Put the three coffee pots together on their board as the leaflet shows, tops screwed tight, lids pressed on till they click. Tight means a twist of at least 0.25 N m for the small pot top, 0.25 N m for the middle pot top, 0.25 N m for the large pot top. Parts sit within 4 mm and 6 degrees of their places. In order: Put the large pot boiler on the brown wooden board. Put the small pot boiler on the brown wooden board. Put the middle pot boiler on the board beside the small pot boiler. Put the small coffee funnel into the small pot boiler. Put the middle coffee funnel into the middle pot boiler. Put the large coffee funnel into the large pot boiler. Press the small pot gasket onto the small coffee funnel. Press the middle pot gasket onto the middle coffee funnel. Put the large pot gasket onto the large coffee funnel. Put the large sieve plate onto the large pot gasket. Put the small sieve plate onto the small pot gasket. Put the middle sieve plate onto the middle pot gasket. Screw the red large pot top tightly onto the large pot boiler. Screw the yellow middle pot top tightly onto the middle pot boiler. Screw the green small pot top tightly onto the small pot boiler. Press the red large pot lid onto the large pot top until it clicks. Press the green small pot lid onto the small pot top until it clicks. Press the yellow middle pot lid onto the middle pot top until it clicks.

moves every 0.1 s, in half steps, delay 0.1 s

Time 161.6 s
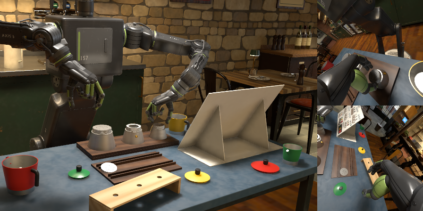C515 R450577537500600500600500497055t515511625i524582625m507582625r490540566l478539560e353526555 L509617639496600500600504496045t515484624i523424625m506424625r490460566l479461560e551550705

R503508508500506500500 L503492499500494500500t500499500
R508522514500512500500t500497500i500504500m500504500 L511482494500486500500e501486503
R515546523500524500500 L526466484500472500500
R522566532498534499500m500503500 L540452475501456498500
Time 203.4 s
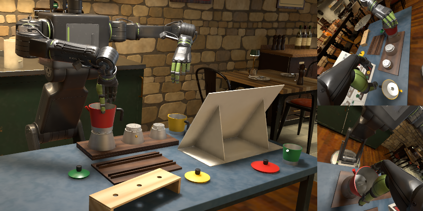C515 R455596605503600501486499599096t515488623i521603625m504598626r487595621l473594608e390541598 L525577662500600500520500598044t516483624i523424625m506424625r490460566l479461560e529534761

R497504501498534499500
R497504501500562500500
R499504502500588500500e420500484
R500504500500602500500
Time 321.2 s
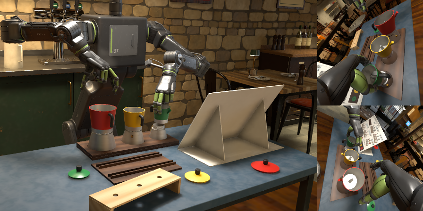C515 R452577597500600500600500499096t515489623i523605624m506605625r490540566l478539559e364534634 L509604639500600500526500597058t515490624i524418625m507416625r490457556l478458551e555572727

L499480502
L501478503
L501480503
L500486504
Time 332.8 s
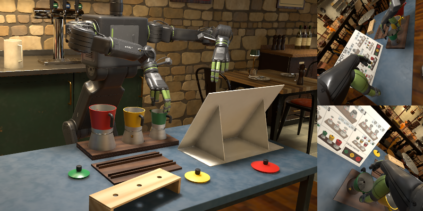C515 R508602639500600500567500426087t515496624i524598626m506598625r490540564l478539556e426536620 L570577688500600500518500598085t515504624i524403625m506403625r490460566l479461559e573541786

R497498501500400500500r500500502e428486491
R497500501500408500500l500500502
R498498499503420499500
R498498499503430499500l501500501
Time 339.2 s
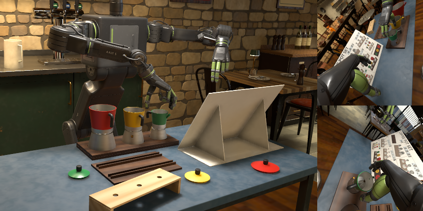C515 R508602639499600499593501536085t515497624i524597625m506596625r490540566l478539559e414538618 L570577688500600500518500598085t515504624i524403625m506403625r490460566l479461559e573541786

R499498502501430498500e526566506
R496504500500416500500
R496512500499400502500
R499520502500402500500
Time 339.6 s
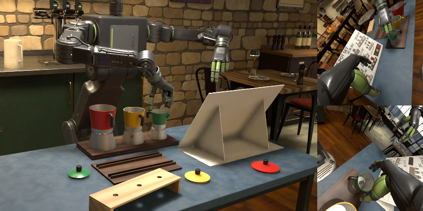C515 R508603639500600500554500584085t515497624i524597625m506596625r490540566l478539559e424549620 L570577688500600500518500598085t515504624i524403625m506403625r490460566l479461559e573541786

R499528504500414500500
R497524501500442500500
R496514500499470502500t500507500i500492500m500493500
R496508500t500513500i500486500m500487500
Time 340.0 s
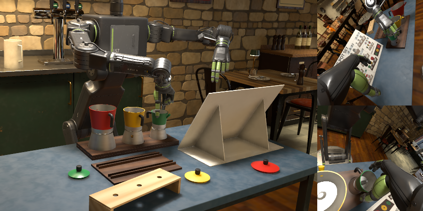C515 R509608640500600501513499599085t515497624i524596625m506596625r490540566l478539559e435552623 L570577688500600500518500598085t515504624i524403625m506403625r490460566l479461559e573541786

R496502500498500499500t500513500i500487500m500487500
Rt500512500i500494500m500489500
R498498499500506500500t500501500m501500500
R498502499500518500500t500512500i499493500m500495499r500500498l501500499
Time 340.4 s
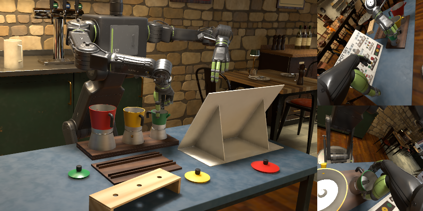C515 R508609640500600501513499599063t515507624i524585625m506585625r490540566l478539559e436553624 L570577688500600500518500598085t515504624i524403625m506403625r490460566l479461559e573541786

R498504499500534500500t501524497i499487499m500489498r500500497l501500497
R498504499498564499500t502533495i498483499m499484497e444498484
R498504499498588499500r500500497
R496502499501594498500t503533494i498481498m499482497r500500497l501501498
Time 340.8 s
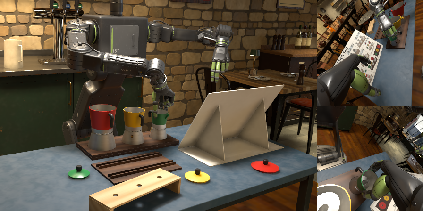C515 R508609640500600500554500584060t515510624i524583625m506585625r490540563l479539557e424553621 L570577689500600500518500598085t515504624i524403625m506403625r490460566l479461559e573541786

R499504497500590500500l501501498e438476489
R499504497500584500500r500500497l501501498
R496504499498574499500r500500497l500500498
R496504499498568499500e483468495
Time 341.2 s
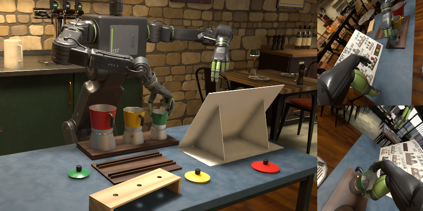C515 R509609640500600500590500543059t516510624i524583625m506584625r490540561l479540554e416549619 L570577689500600500518500598085t515504624i524403625m506403625r490460566l479461559e573541786

R496504499500568500500t501532494i498482498m500483497r500501497l500500498
R496506499500568500500
R496506499500570500500t501531494i498483498m500484497l500501498
R496504499500574500500
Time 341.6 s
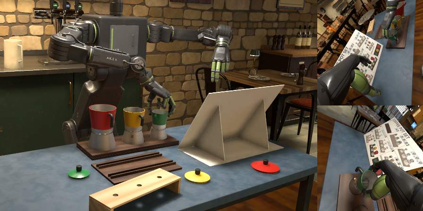C515 R509609640500600500600500494059t516509624i524583625m506584625r490541557l479540552e413545618 L570577689500600500518500598085t515504624i524403625m506403625r490460566l479461559e573541786

R496506499500590500500t501530495r500501499e540530507
R496506499497604501500m500485497l500501499
R496506499497612501500t500529495r500501499
R496506499500614500500i498484498r499502499e597536527
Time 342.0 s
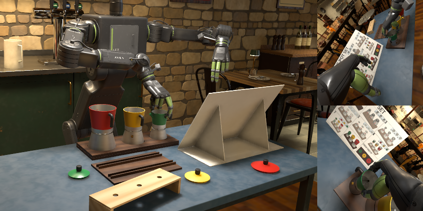C515 R509609640500600500573500432059t516509624i524583625m506584625r490541556l478541551e421551620 L570577688500600500518500598085t515504624i524403625m506403625r490460566l479461559e573541786

R496506500500610500500
R495506502499602502500e592512534
R495506502499578502500t502528496m500486498e573488527
R495506502499550502500e549480517
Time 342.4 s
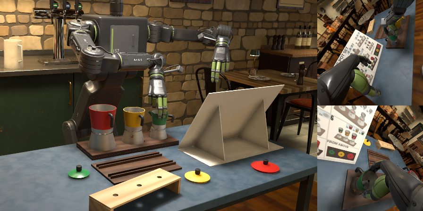C515 R510610640501600500499500400059t514509624i524583625m506584625r490543556l478542551e443555627 L570577688500600500518500598085t515504624i524403625m506403625r490460566l479461559e573541786

R492504503501526503500
R492504503501510503500
hold
hold
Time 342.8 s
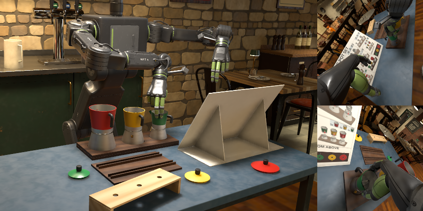C515 R509609640501600499487500401060t515509624i524583625m506584625r490543556l478542551e446554628 L570577688500600500518500598085t515504624i524403625m506403625r490460566l479461559e573541786

Rt501516499i499492500m500492499
R495500502501496503500t500501500i500499500m500499500e504486500
R495490502501494503500t500498500i500502500m500502500e501480496
R497478503500488500500t499496500i500504500m500504500e494482493
R497468501501462498500t500492500i500509500m500509500r500499502l500499501e474472483
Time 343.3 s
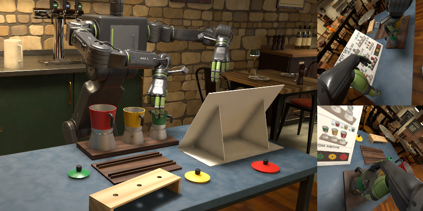C515 R509609640499600500490500401063t515507624i524584625m506586625r490543556l478542551e446551628 L570577688500600500518500598085t515504624i524403625m506403625r490460566l479461559e573541786

R496464499500434500500t500487500i499514500m500515500r500498504l500498504e449460471
R496476499500412500500t500490500m500511500r501497505l501498506e427464467
R496486500500398500500t500497500i499505500m500503500r500499506l500500504e413474470
R496492500500392500500i500499500l501500502e406478476
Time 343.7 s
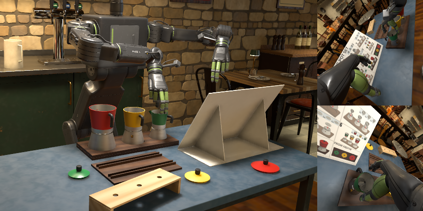C515 R509603640500600500534500406089t515495624i524598625m507599625r490541559l478540554e436544622 L570577689500600500518500598085t515504624i524403625m506403625r490460566l479461559e573541786

R496496499500392500500m500497500r500500504l500500502e410476482
R496498499500400500500t500501500r500500502
R496500500502408501500r500500502
R498494499503416499500r500500502l500500502
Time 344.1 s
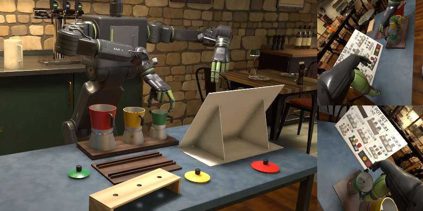C515 R508603640499600499591501458086t515496625i524597626m506597625r490540564l478540557e418540618 L570578688500600500518500598085t515504624i524403625m506403625r490460566l479461559e573542786

R498496499503426499500
R499498497501432498500
R499498497501434498500l501499501
R498498499500434500500
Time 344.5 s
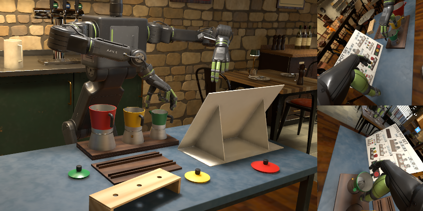C515 R508602640499600499599501515085t515497625i524597625m506597625r490540566l478540559e413537618 L570577688500600500518500598085t515504624i524403625m506403625r490460566l479461559e573541786

R499496502500432500500e518550503
R499498502501428498500e528566507
R496504500502416501500
R496510500499404502500
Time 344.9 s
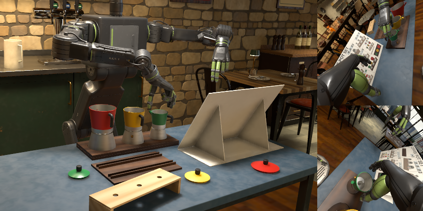C515 R509602639500600500579500561085t515497625i524597625m506597625r490540566l479539560e417546619 L570577688500600500518500598085t515504624i524403625m506403625r490460566l479461559e573541786

R497518501500404500500
R499528502500412500500
R497526501500438500500
R497516501498468499500t500504500i500496500m500495500
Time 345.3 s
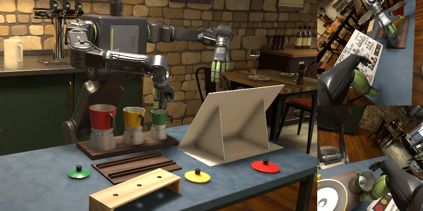C515 R509606639500600501522499598085t515497625i524597625m506597625r490540566l479539560e434552623 L570577688500600500518500598085t515504624i524403625m506403625r490460566l479461559e573541786

R496508500498488499500t500511500i500488500m500488500
Rt500511500m500488500
R496500499499502502500t500510500i500489500m500488500
R498500499499506502500t500509500i500496500m500501500
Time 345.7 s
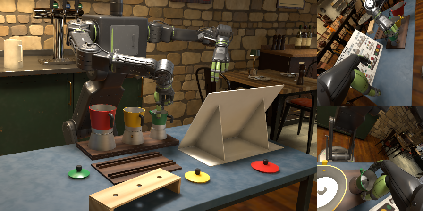C515 R508609640500600501507499600067t515505625i524587626m506587625r490540566l479539560e437553624 L570577688500600500518500598085t515504624i524403625m506403625r490460566l479461559e573541786

R498502499498518499500t500503500i500499500m500498500
R498504499498534499500t501515499i499493500m500492499r500500497l500501498
R496504499500562500500t502526497i498486499m499484497l501500497e444500484
R496502499500588500500t502530496i498483499m499483497r500500497
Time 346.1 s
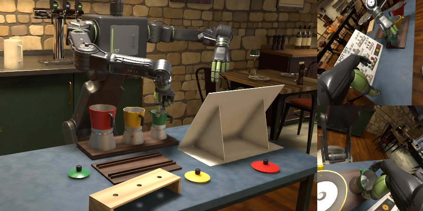C515 R509609640500600500526500597061t515509625i524585626m507586625r490540565l479539559e431553622 L570577688500600500518500598085t515504624i524403625m506403625r490460566l479461559e573541786

R496502499499596497500t502531494i498482498m499481496r500500497l501500497e421486482
R498502499499594497500t502531494i499482498r500500497e436456483
R499502497501586498500r500500497l500500498e460428487
R499502497501572498500r500500497l500500498
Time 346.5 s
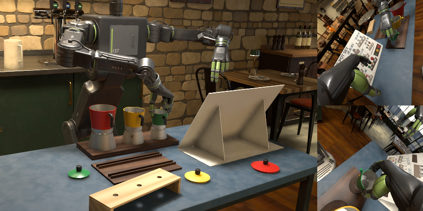C515 R509610640500600500577501564059t516510625i524584625m506585625r490540562l479539556e419549619 L570577688500600500518500598085t515504624i524403625m506403625r490460566l479461559e573541786

R496502499500562500500e493450497
R496504500500558500500i498483498m500483497r500501497l500501498
R496504499498558499500
R496504499498560499500
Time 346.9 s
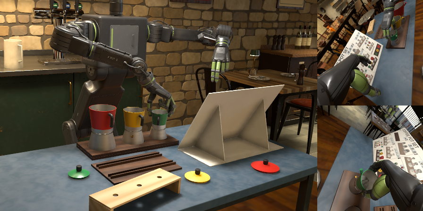C515 R509610640500600500598500520059t516509624i524583625m506584625r490540559l479540553e416537618 L570577688500600500518500598085t515504624i524403625m506403625r490460566l479461559e573541786

R496504499500562500500i498484499r499501498l500501498e508516501 Le501498498
R499504497501566498500
R499504497498580499500
R499504497498596499500t501531495i498485498m500484497r500502499l500501500e557536509
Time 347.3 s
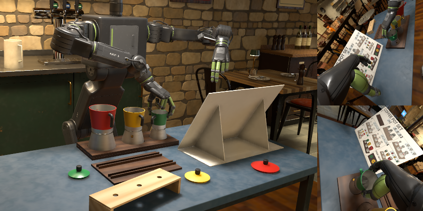C515 R509610640500600501597500474059t516509624i524583626m506584625r490541557l478541551e417539618 L570577688500600500518500598085t515504624i524403625m506403625r490460566l479461559e573541786

R499504497500608500500 Le500504500
R499504497500614500500e596532525
R498504499497612501500
R496504499497608501500e593526537
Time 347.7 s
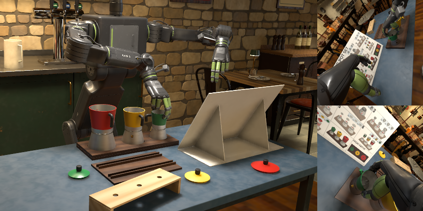C515 R509610640500600501542501409060t514508624i524582625m507583625r490543556l478542551e437548623 L570577689500600500518500598085t515504624i524403625m506403625r490460566l479461559e573541786

R496504500499586502500e577502533
R496504500499558502500t504531495i498487499m499486497e552476520
R496504500499532502500
Rt505532495
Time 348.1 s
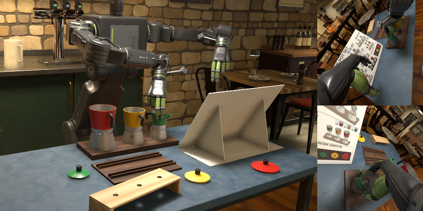C515 R509610640500600500490500400059t513508624i524582625m506583625r490543556l478542551e447547627 L570577688500600500518500598085t515504624i524403625m506403625r490460566l479461559e573541786

hold
hold
R497502501t502521498i499490500m500490499e507490503
R497498501500498500500t500505500i500498500m500498500e504476500
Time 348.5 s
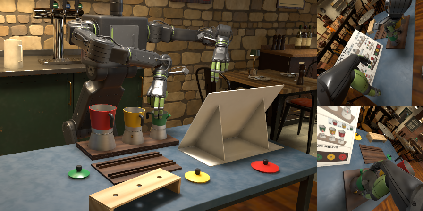C515 R509610640500600500485500401060t515509624i523583625m506583625r490543556l478542551e449545628 L570577688500600500518500598085t515504624i524403625m506403625r490460566l479461559e573541786

R497488501500494500500t500498500i500501500m500501500e504468500
R496476500500484500500t500496500i500503500m500503500
R498464499500458500500t500494500i500506500m500506500r500499501l500500501
R496464499500430500500t500488499i500514499m501514499r500498504l501498503
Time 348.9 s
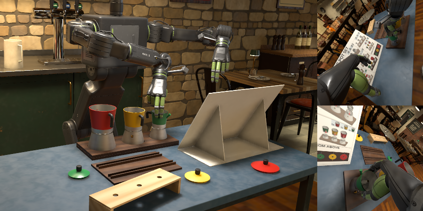C515 R509607640500600500495500400067t515504624i523586626m505587625r490543556l478542551e446539626 L570577688500600500518500598085t515504624i524403625m506403625r490460566l479461559e573541786

R494476500500406500500t500490499r500499503l501497504
R494488500500394500500t500495500i500507500m501506500r500499507l500499504
R496494499500388500500i500501500r500499505l500499502
R498496499500390500500t500502501r500500504l500500502e410482482
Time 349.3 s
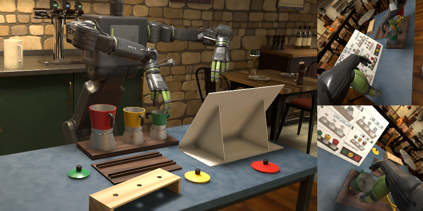C515 R509603640499600500554501416089t515495624i524598625m506599625r490541560l478539555e432535621 L570577688500600500518500598085t515504624i524403625m506403625r490460566l479461559e573541786

R498496499498402499500i500499500r500500502
R497496501501416498500r500500502l501500502
R496500500503424499500
R498498499503432499500l500500502
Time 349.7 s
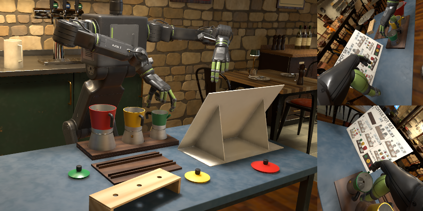C515 R509603640499600499597501474086t515497625i523597625m507597625r490541565l478539557e417531618 L570577688500600500518500598085t515504624i524403625m506403625r490460566l479461559e573540786

R499496497500440500500l500500502
R499496497500444500500
R500498500501444498500e499538497
R499498502501438498500e501574496
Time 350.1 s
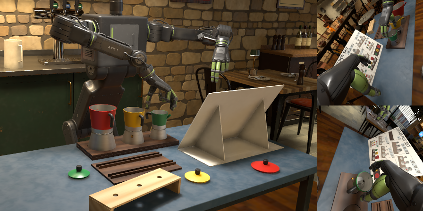C515 R509602639500600500596501526086t515497625i523597625m507597625r490541566l479539559e416531618 L570577688500600500518500598085t515504624i524403625m506403625r490460566l479461559e573540786

R496498500500432500500e513588501
R496496500500426500500e528584507
R496504500500412500500
R496512500499398502500
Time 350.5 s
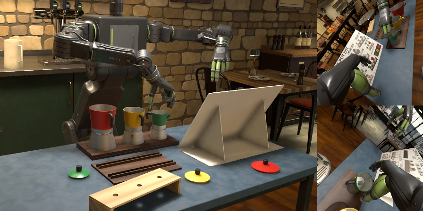C515 R509602639500600500570500572085t515497625i523597625m507597625r490541566l479539560e422548619 L570577688500600500518500598085t515504624i524403625m506403625r490460566l479461559e573541786

R499518502500398500500
R499526502500408500500
R497526501500436500500
R497518501497466501500t500503500i500495500m500495500
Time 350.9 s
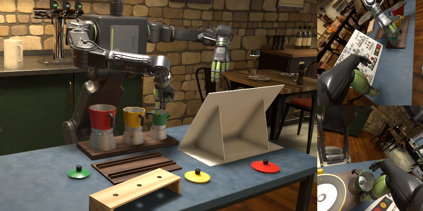C515 R509607640500600501507499600085t515497625i523597625m507597625r490541566l479539560e439552624 L570577688500600500518500598085t515504624i524403625m506403625r490460566l479461559e573541786

R496508499t500510500i500487500m500488500
R496502499t500510500m500488500
Rt500510500i500488500m500488500
R498500499500504500500t500509500i500501500m500499500
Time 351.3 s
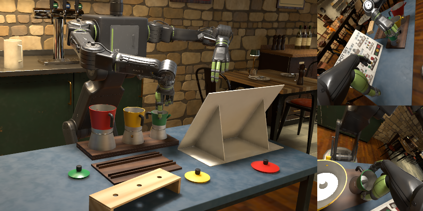C515 R509609639500600500498500600068t515505625i523587625m507588625r490541566l479539560e441552625 L570577688500600500518500598085t515504624i524403625m506403625r490460566l479461559e573541786

R498502499500516500500t500503500i500498500m500498500
R496504499500532500500t501515500i499492500m500493499r500500498l500500498 L496498500500498500500
R496504500498560499500t502525497i499483499m499484497r500500497l501500497e443504482 L488504497500492504500
R496504500498588499500t502529496i499482499m499483497 L479512494501484509500t500502500i500498500m500498500
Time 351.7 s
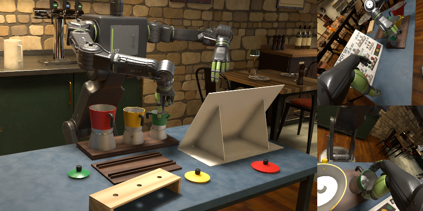C515 R509610639500600501510499600063t515508625i524586625m507586625r490541565l479539559e438553624 L570577688500600500518500598085t515504624i524403625m506403625r490460566l479461559e573541786

R496502499499602497500t502530495i499481498m499482497r500500497l501501497e412494478 L460528487500470515500
R496502499501604498500t503530495i498481498m500483497r500500497e417476482 L446542479500456522500
R496504499501592498500l500500498 L443544480499452525500
R498504499500576500500r500500497l500500498 L445542481495452524500
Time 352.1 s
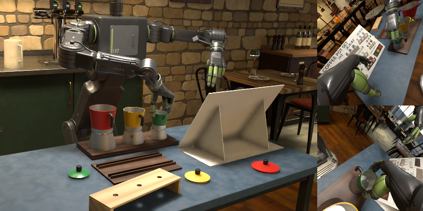C515 R509610640500600500578500563060t514509625i524584625m507584625r490541561l479540555e417549619 L560585685486599499491500600089t515506624i524401625m506401625r490460566l479461559e573543786

R498504499500568500500e478470496 L446542483493454523500e498528493
R498504499498566499500t504531495r500501497l500501498 L448540484493456523500e497542492
R496502499498566499500 L448540484490456520500e493558491
R496500500500566500500 L448542484488456519500e487570489
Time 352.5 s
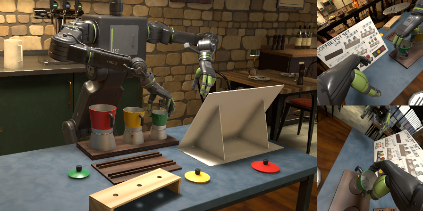C515 R509610640500600500597500523060t514508625i524583625m507584625r490541559l479540553e414545618 L550593682472595489463500593089t515506624i524401625m506401625r490460566l479461559e572549785

R496500500500570500500t505532495i498483498r499501498l500501498 L446542485488454521500e484572487
R497500501500580500500 L436550483483446521500
R499500502500590500500 L424558481477440521500
R499500502498596499500e565526510 L418562479471436519500
